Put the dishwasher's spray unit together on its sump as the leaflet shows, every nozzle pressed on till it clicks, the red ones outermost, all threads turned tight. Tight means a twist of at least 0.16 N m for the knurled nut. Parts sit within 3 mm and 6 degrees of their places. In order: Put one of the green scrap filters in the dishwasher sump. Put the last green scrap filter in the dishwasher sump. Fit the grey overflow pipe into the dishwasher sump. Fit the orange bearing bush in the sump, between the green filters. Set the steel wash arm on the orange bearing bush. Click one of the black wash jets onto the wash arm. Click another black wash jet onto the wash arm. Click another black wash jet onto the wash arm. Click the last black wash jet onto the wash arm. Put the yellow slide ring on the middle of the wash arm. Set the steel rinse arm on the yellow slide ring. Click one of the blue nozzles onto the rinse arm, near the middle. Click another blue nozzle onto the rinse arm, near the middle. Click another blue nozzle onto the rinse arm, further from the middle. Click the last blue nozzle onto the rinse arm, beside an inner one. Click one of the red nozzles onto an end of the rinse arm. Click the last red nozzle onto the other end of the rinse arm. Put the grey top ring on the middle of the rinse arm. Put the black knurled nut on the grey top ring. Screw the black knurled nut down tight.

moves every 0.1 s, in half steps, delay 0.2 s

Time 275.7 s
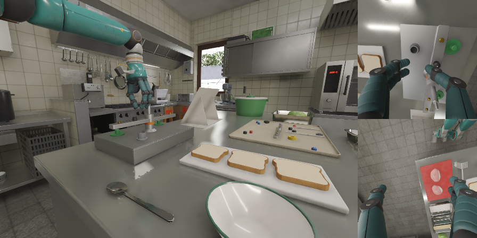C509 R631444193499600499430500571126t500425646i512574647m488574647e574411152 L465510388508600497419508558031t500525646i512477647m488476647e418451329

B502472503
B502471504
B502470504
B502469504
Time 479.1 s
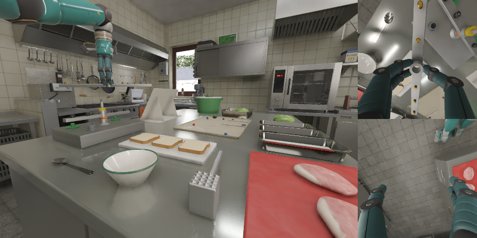C510 R623446195499600499430500571126t500425646i512574647m488574647e566413154 L421488405499600507479493597018t500519645i512483647m488483646e412453331

B490540495
B490539495
B491539495
B491538495
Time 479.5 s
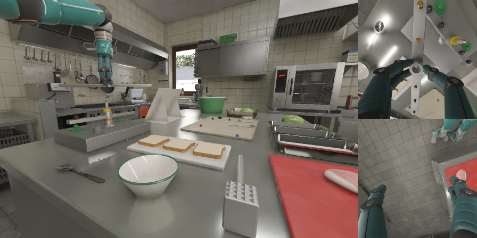C510 R628446197499600499430500571126t500425646i512574647m488574647e571413156 L426488407499600507479493597018t500519645i512483647m488483646e417453333

B491537495
B491536495
B491535496
B492535496
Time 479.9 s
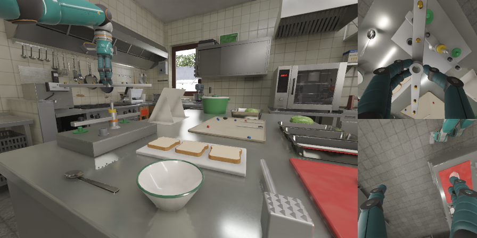C510 R631446194499600499429500571126t500425646i512574647m488574647e573413153 L428488403499600507478493597018t500519645i512483647m488483646e418454330

B492534496
B492532496
B492531496
B493530496
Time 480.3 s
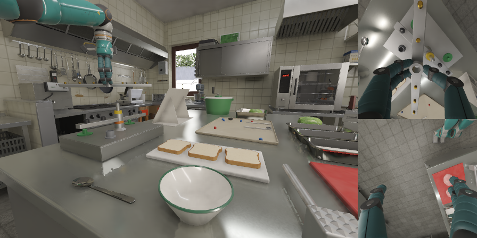C510 R630450197499600499429500571126t500425646i512574647m488574647e574417156 L427492406499600507478493597018t500519645i512483647m488483646e418457332

B493529496
B493527497
B494526497
B494524497
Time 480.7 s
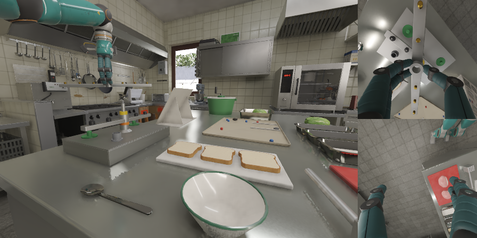C510 R627447194499600499430500571126t500425646i512574647m488574647e570414154 L426489405499600507479493598018t500519645i512483647m488483646e417454331

B494523497
B495522497
B496520497
B496518498
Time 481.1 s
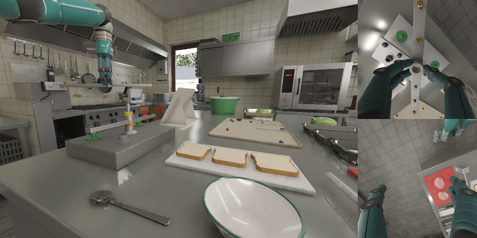C510 R630446195499600499430500571126t500425646i512574647m488574647e572413155 L427488405499600507478493597018t500519645i512483647m488483646e418453331

B496517498
B496515498
B496513498
B497511499
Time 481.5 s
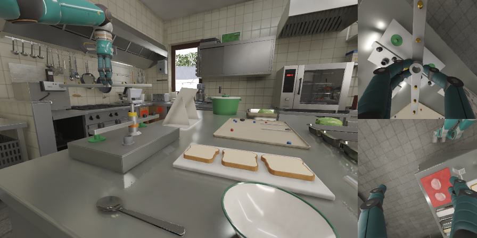C510 R629445196499600499429500571126t500425646i512574647m488574647e573412155 L426487405499600507478493597018t500519645i512483647m488483646e417453331

B498510499
B498508499
B498506499
B499504500
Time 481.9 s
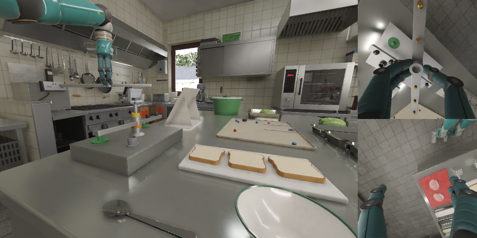C510 R630448199499600499430500572126t500425646i512574647m488574647e573415158 L429490410499600507479493598018t500519645i512483647m488483646e420456336

B500503500
hold
hold
hold
